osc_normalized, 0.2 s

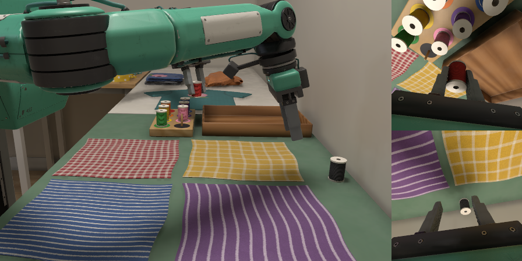R 742 -134 113, 28 4 -96, -12 99 1, 55. L 494 210 117, 25 -24 -94, 69 72 1, 30. Base. Camera 664 -848 321, -15 94 -29, 99 16 1

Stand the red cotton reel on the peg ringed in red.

[0.130, 0.037, -0.033, -0.002, -0.030, 0.013, 0.03, -0.171, 0.138, 0.006, -0.004, 0.000, -0.061, 0.55, 0.000, 0.000, 0.000]
